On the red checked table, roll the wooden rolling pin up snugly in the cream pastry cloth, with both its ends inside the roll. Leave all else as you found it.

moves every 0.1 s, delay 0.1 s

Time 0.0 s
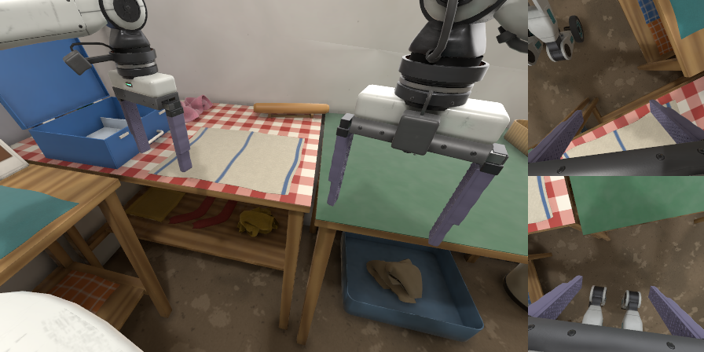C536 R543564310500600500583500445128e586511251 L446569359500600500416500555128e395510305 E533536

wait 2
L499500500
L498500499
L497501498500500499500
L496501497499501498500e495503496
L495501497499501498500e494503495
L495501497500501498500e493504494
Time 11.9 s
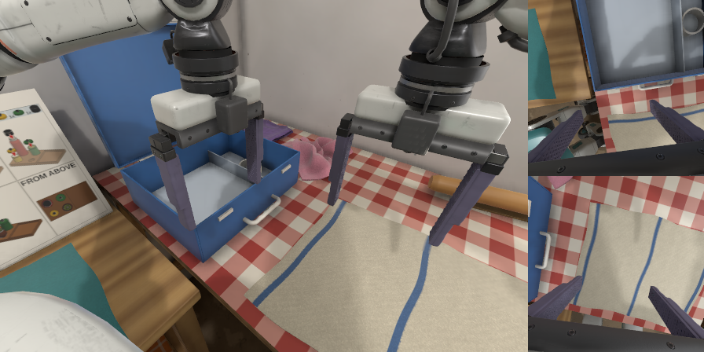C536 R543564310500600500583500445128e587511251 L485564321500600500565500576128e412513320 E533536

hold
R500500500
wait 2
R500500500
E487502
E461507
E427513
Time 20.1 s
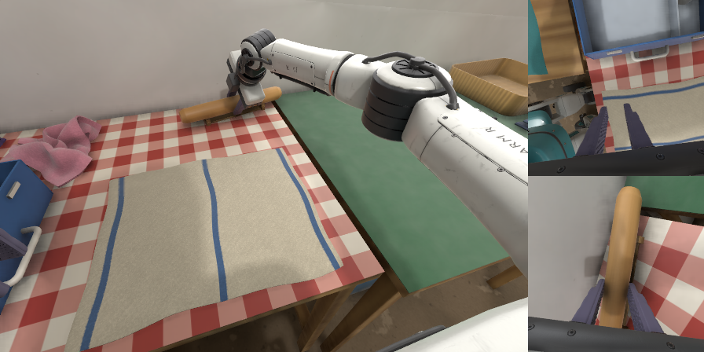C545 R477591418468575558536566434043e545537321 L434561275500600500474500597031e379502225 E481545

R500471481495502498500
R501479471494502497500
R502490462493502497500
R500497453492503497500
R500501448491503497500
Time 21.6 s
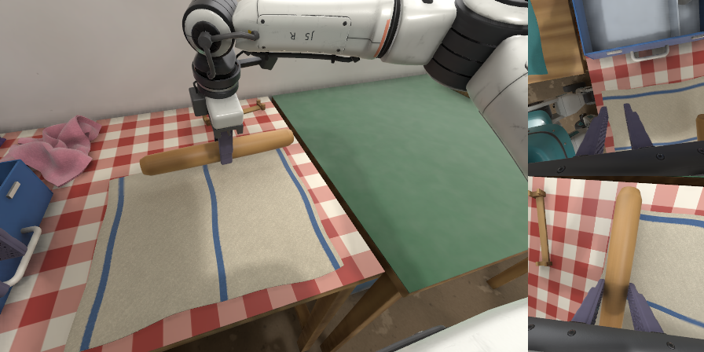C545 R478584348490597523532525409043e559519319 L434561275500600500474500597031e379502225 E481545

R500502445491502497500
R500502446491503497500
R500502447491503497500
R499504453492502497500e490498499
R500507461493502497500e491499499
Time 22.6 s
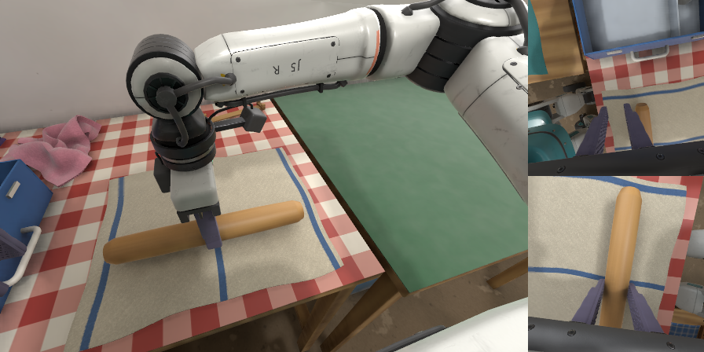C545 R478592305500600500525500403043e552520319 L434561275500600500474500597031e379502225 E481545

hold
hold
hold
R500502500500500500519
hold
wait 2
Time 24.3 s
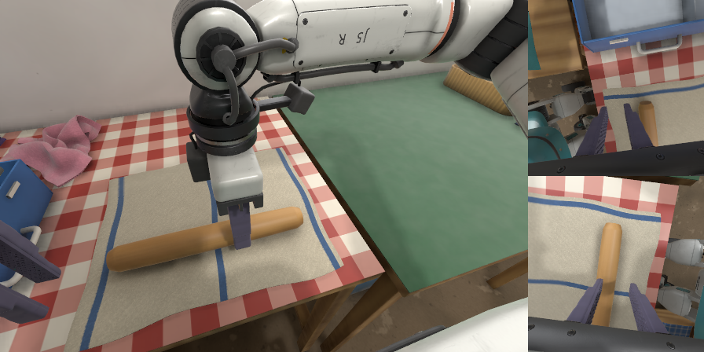C545 R493582301499600500526501403044e564516319 L438573273500600500474500597031e378505228 E481545

R547509489500500499493 L509527496e501505509
R545514488 L509528495e501506510
R543518486500500500494 L510528495e501507512
R541522485 L511530495e501508514
R530518488499500499500 L509524496e502506512
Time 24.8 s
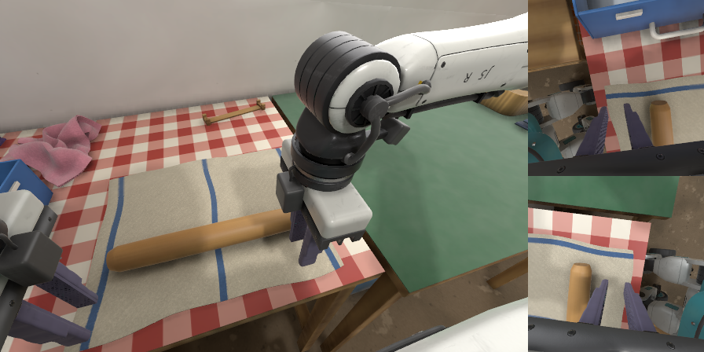C545 R518589294499600501526501403031e589521314 L443588270500600500474500597031e379508233 E481545

R514509494 L504511498e500503505
R503502499
L500500500
R500500500
R500505500 L500505500
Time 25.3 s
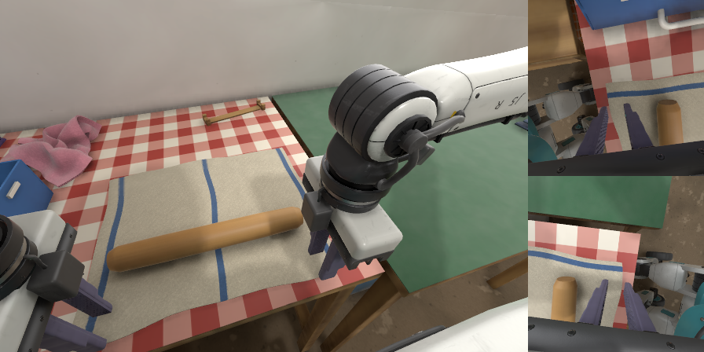C545 R523593292500600500526500403031e596524311 L445593269500600500474500597031e380510237 E481545

R500513499 L500513499
R500515499 L500515499
R500511499 L500511500
R500505501500500500492 L500505501500500500492
R499502502 L499502502
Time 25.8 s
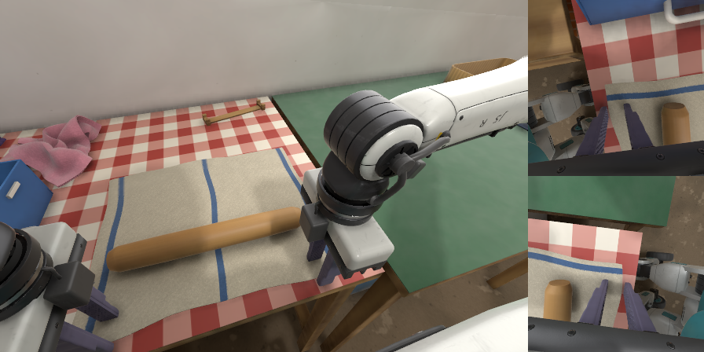C545 R523598292500600500526500403031e596527312 L445598269500600500474500597031e379512238 E481545

R499502504500500500483 L499501503500500500483
R499501504 L499501504
R500501504500500500493 L498501504500500500475
R499502506500500500493 L498501505
R499501505500500500495 L498501505
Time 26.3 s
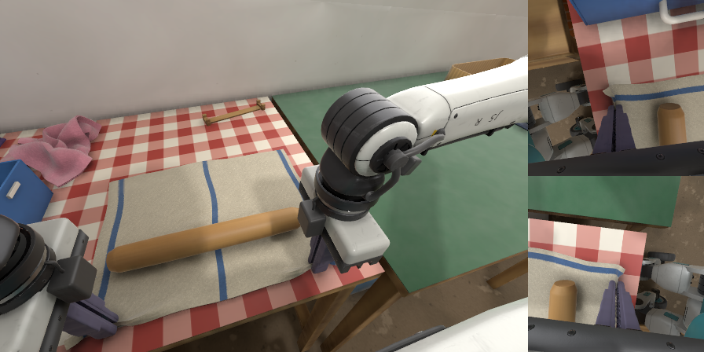C545 R523598294500600500526500403004e596527312 L445598271500600500474500597002e379512239 E481545

hold
hold
hold
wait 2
R499490506496500499500e500494499 L497489506497500499500
R498478512493500498500e500488498 L495477513494500498500
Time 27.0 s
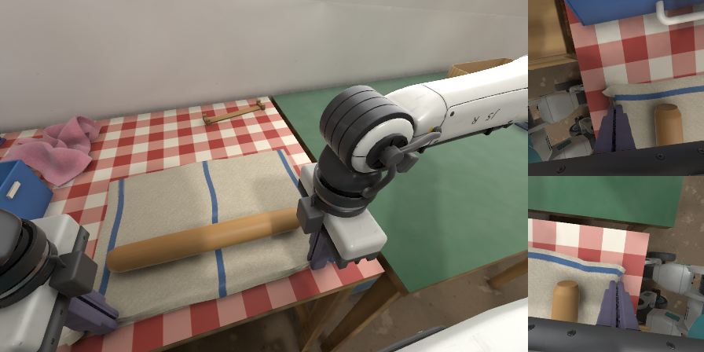C545 R523598295500600500526500403002e596527312 L444598272500600500474500597002e380513239 E481545

R497474517492500498500e497490500 L494472518491500497500e506491504
R496476519491500497500 L494473520490500498500
R496479522489500496500 L493477523490500498500
R495484524489500496500 L492483525489500497500
R495491525489500497500 L491491526488500497500
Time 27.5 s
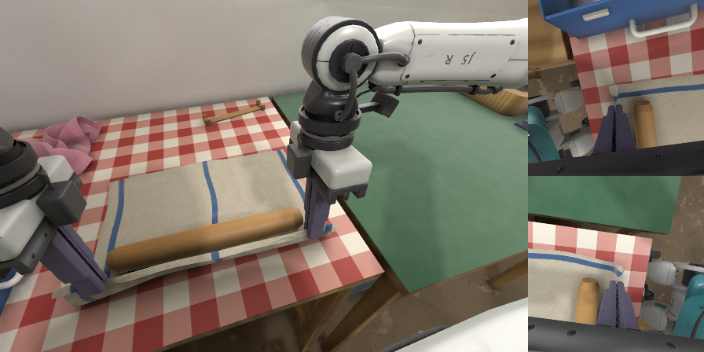C545 R521586304504599484525483405002e593523313 L441585282505599484475516595002e383510243 E481545

R495498524489500497500 L492499526488500498500
R495504522490500497500 L493505524490500498500
R496507520492500497500 L493509521492500498500
R497508518494500497500 L493510519493500499500e515508519
R497509515495500497522 L494510516494500500522
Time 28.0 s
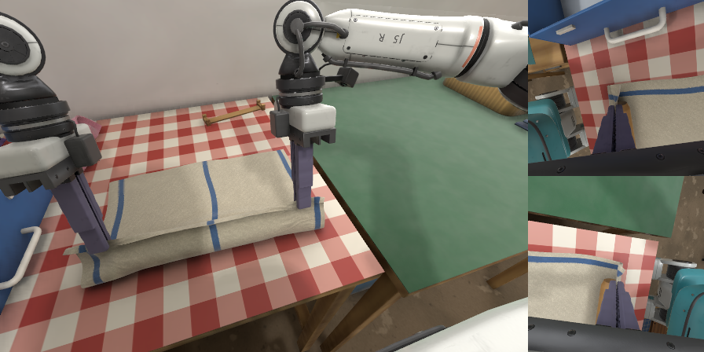C545 R518585316508593464524463410002e583526317 L438585295511593464476537590002e391515256 E481545

R499506509497500498500 L496507510497500500500
R500503503
R501501500
hold
R500500500500500500500
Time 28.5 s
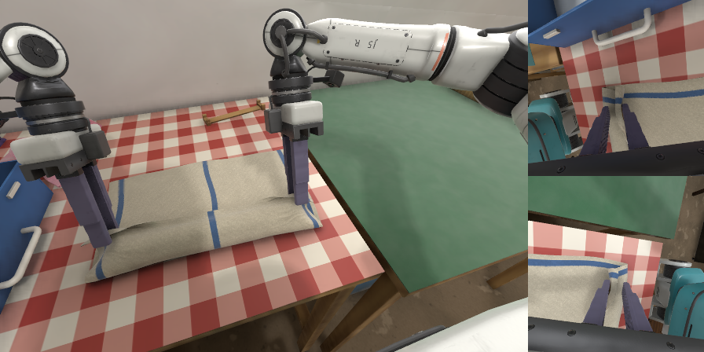C545 R517587320511591459523458412024e579528319 L436587300512591459477542588024e395517261 E481545

R500501502 L500501502
R497506510 L497506510
R495508517501501500500 L496508517501501500503
R493496512506505499503 L500496513505506500500
R493482500511510499506 L505482504510511499506
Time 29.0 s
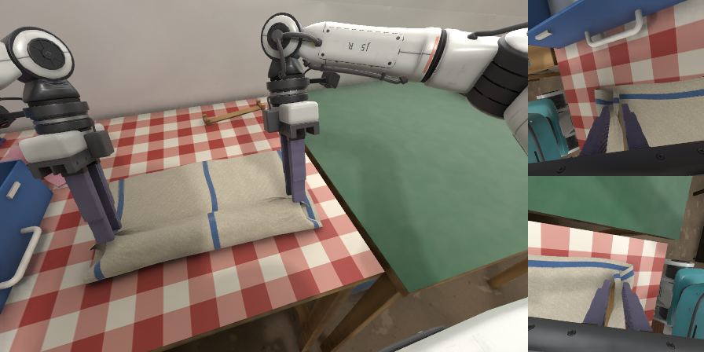C545 R516589324511591459523458412024e576529319 L435589304511591460477542588024e397519263 E481545

R493481492512513499500e511481494 L510481496512513499500
R493489489510515499510 L511489494511514499504e492487487
R492496487509516499500 L513496492509516499500e495490491
R492500485508517499503 L514499490508517499503e496494493
R492502484507517499500 L515501489507517499500e496496494
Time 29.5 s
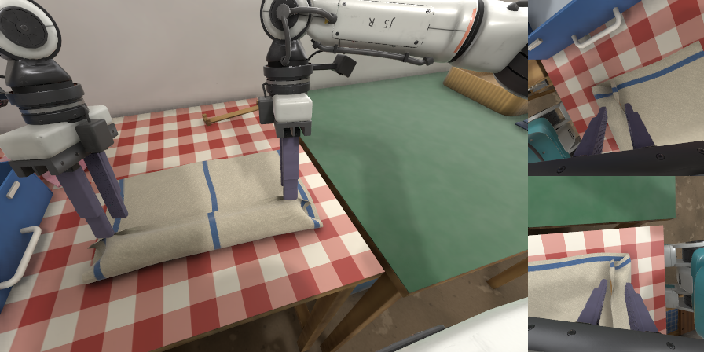C545 R512582321505597476499476403034e580521317 L440583302505597476501524597034e394512258 E481545

R492502484506517500504 L514502490507517499504e496497495
R492501485507517500500 L514502490507517499500e496498495
R493502485507517499503 L515502489506516499503e497498496
R493502484507517499500 L515502489507516499500e498498496
R492501484507517500504 L515502490507517499504e498498496
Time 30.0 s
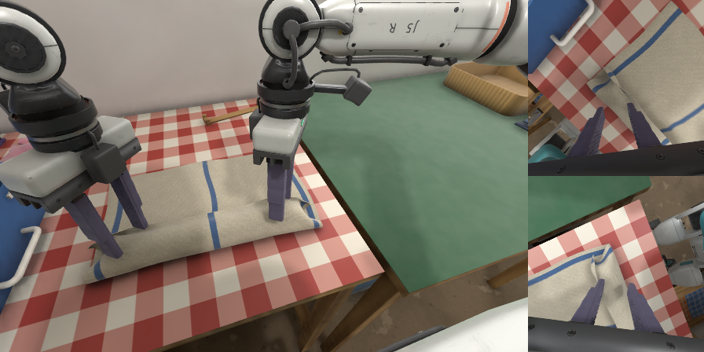C545 R507584312501599488467489406044e582517315 L448583297500599488533511594044e392511255 E481545

R492501484507517500500 L515501490507517499500
R493502486506516499500 L515501491506516499500
R496501491504510500500 L509501494504510499500
R499500497
hold
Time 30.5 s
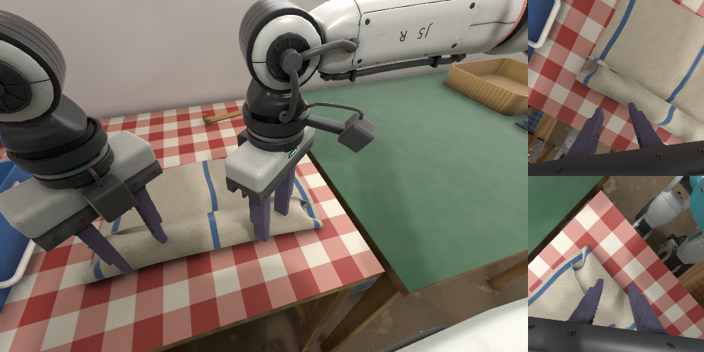C545 R504584305500600500443500418048e578512315 L456584292500600500558500582048e391510254 E481545

R500500500499500500500
R500500500
R500501500 L500501499
R500507500 L500507499
R500513500 L500513501
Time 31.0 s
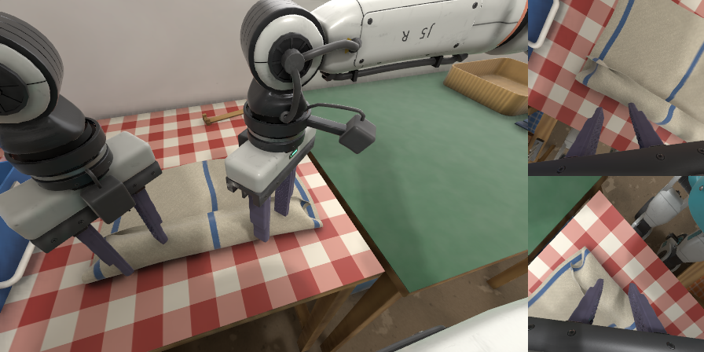C545 R504584305500600500442500418048e578512315 L456584292500600500558500582048e391510254 E481545

R498510506 L498510508
R497503514 L496503515
R495501522 L494501521
R493502526 L493502526e507501508
R493502528 L492501528
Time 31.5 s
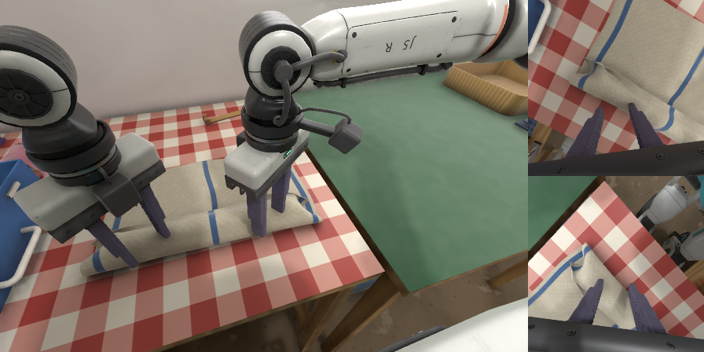C545 R502587310500600500442500418048e577514316 L454587297500600500558499582048e391513256 E481545

R493502529 L492502528
R493502529 L492501528
R493502529 L492502528
R493501528 L492501528
R493502529e488500502 L492501529e511502510
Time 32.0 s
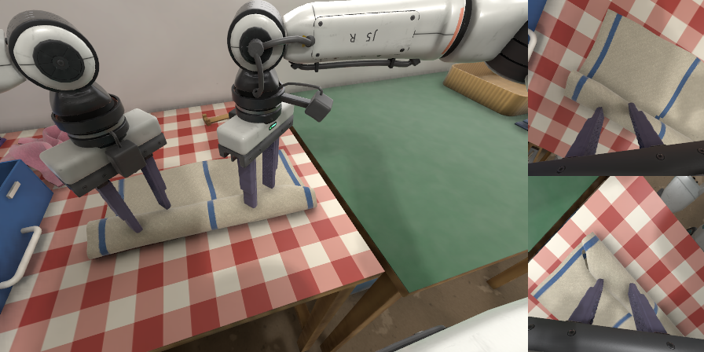C545 R498587325500600500442499418048e573517318 L450587313500600500558500582048e395515261 E481545

R492502529 L492502529e512502511
R493503528 L493503528e512504511
R494505524 L494504523
R496505518501500499500 L495504518
R498497511 L498496511
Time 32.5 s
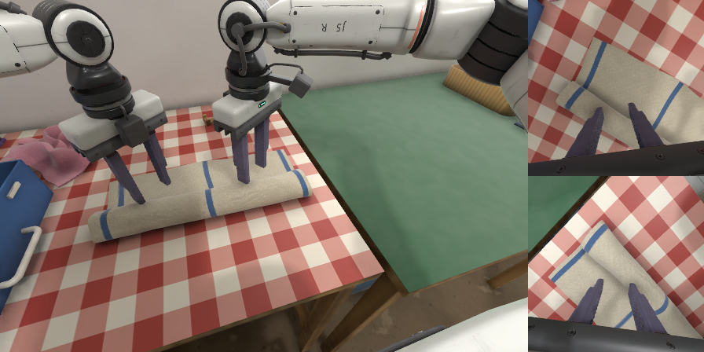C545 R494587340499600499442499418048e567518319 L446587327500600499558501582048e402517267 E481545

R500489503 L500488502
R504489487 L504488487
R508496472 L507495473
R509500466 L509499466e485492486
R508500467 L509500467e488492487
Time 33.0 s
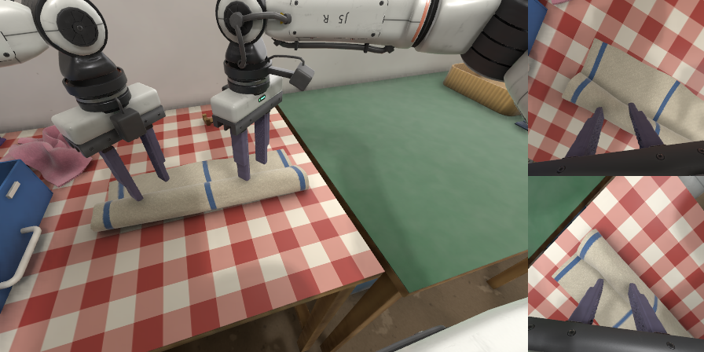C545 R495584336500600500442500418048e568516318 L447584324500600500558500582048e400515265 E481545

R506499479 L506500479
hold
hold
hold
R500507498 L500506498
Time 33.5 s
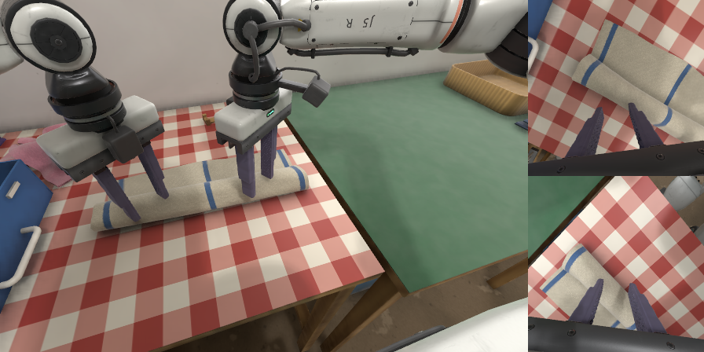C545 R498584327500600500442500418048e572515317 L450584314500600501558499582048e396513261 E481545

R500512497 L501512497
R499509504 L499509504
R497502513 L496502513
R495500521 L494500522
R493501526 L493500526
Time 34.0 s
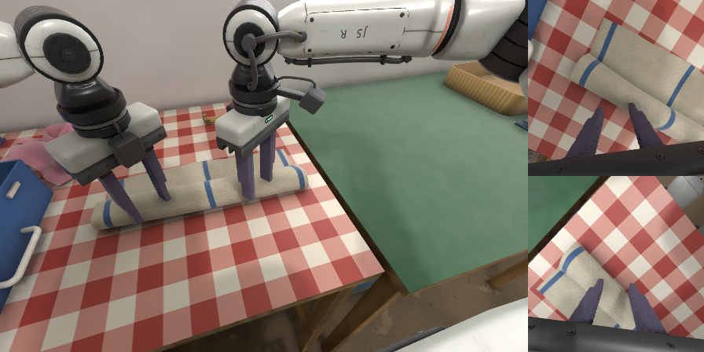C545 R497587329500600500442500418048e571516318 L449587316500600500558500582048e397515262 E481545

R492501528 L493501528e513502511
R492501528 L493501528
R493501528 L492501528
R493500528 L492500528
R492500528 L492500528
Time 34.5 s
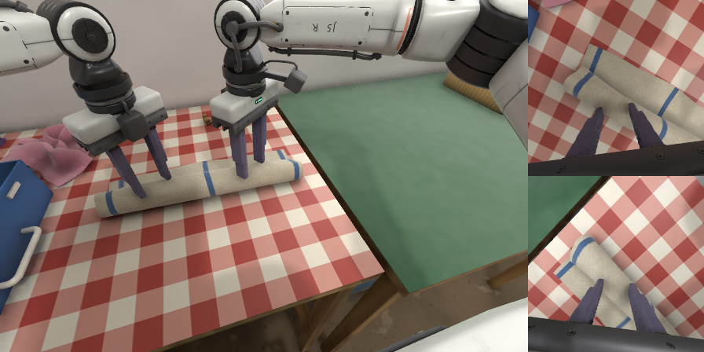C545 R493587344500600500442500418048e564519319 L445587331501600500558500582048e404518268 E481545

R492501528 L492501528
R492502528 L493502528
R493502527 L493502527
R494503523 L494503523
R495503518 L495502518
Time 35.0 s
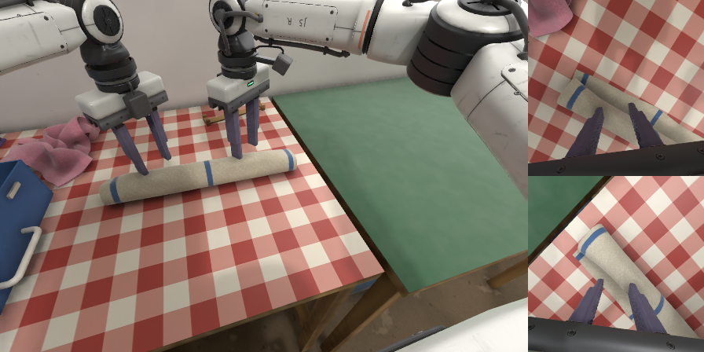C545 R489587359500600499442499418048e553521320 L441587346500600500558500582048e416522276 E481545

R497495511 L497495511
R499488503 L499488504
R502488491503500501500 L502488492503500501500e484485491
R505494481505500501500 L506494481505500502500
R507497476505500501500e531487498 L506498475505500501500
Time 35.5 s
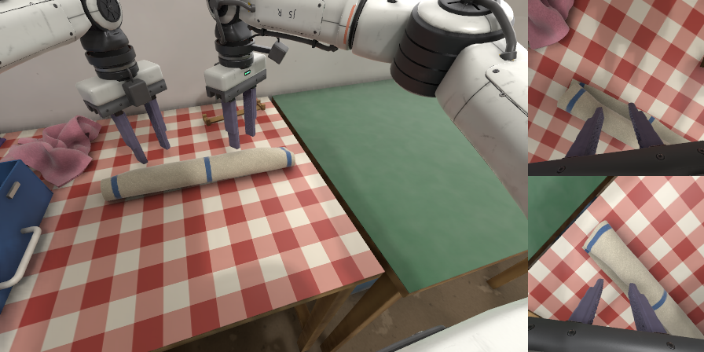C545 R488584362500600501442501418048e551520319 L440584350500600501558499582048e419521277 E481545

R508498471506500502500e532487497 L508498470505500501500
R509499464507500502500 L510498464507499502500
R509499467506500502500 L510498467506500501500
R505499482 L505499481
R501500495 L502501495500500500500
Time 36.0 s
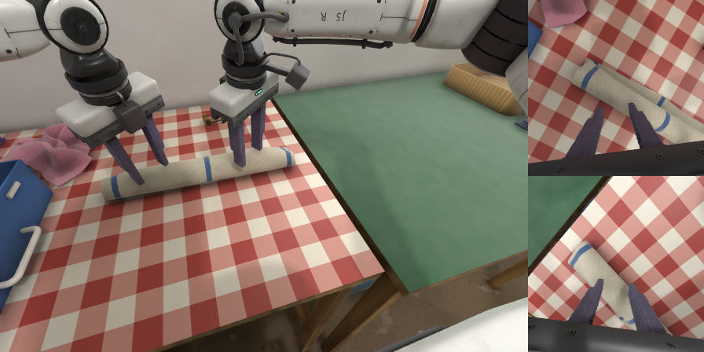C545 R493583346496599514442509419048e568514318 L444583334496599514557491581048e401514265 E481545

hold
hold
R500511500 L499511500
R499521502 L499521502
R498516509 L497516509e504505505
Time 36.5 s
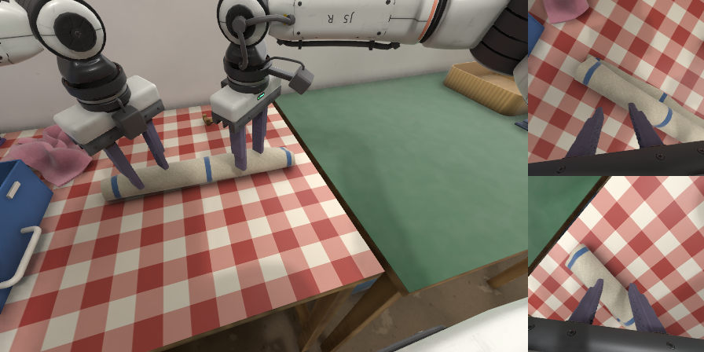C545 R493584345496599513442509419048e568515318 L445584332496599514557491581048e400514265 E481545

R496504516 L497504516
R494500522 L494500522
R492499528 L493499528
R492499530 L492499530
R492499530 L492499530
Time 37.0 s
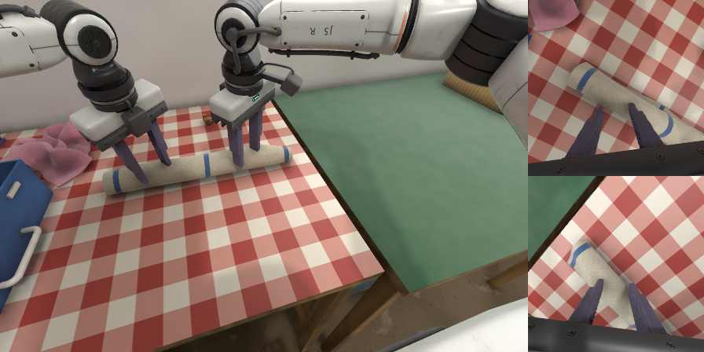C545 R491588355497599513442509419048e563518319 L442587342497599514557491581048e405517269 E481545

R492499530 L492499530
R492499529 L492499530
R493500525 L493501525
R495501520 L495502519
R497502514 L496502514
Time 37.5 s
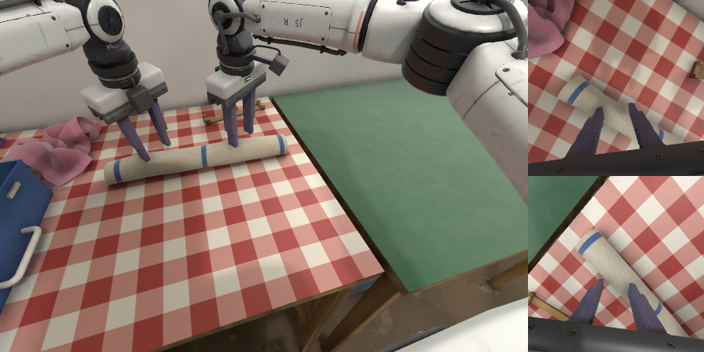C545 R486586370496599512442508419048e551521320 L438586357496599513557491581048e418522277 E481545

R498502509 L498502509
hold
hold
L500502501
hold
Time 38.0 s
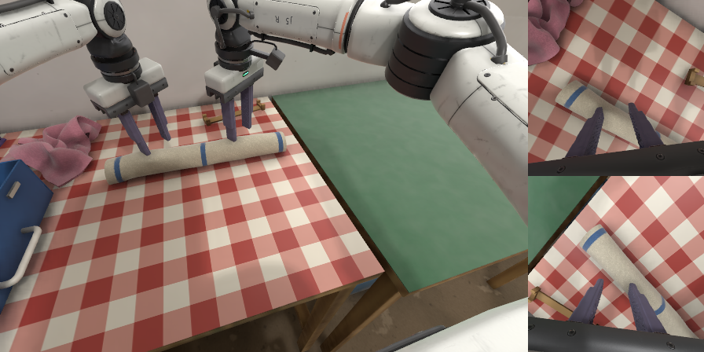C545 R485586374496599513442508419048e548522320 L437586361496599513558491581048e423523279 E481545

hold
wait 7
R500500501 L500500500
R500497500 L500497500
R501490499 L500489499
R503482497501500500516 L500481496500500500516
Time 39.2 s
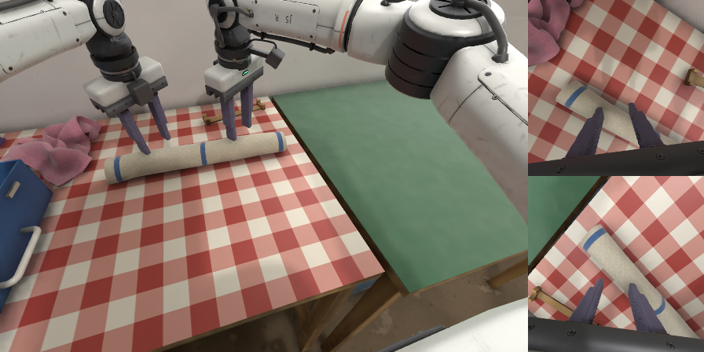C545 R485585373496599513442508419048e548521319 L437585361496599513558491581048e423523278 E481545

R507475489 L499475487e487481491
R512473481500500500534 L499473478500500500534e475476484
R516471475 L498471471e470476480
R517470472499500500520 L499470468500500499529
R518470472 L499470467
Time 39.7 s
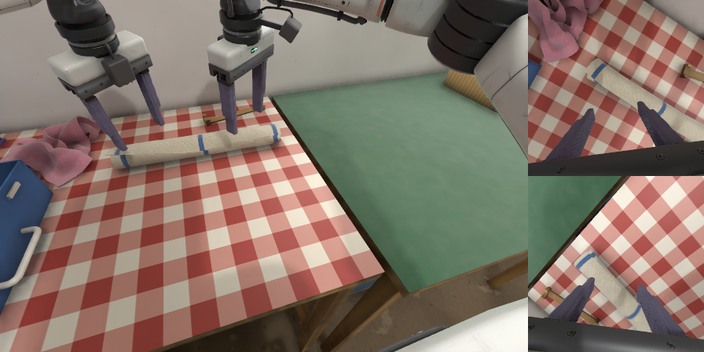C545 R491571365496599514442509419093e557514318 L437571350496599514558491581092e414514272 E481545

R516472474 L499472469499500500500
R510483484 L500483481
R504495495 L500495493
hold
hold
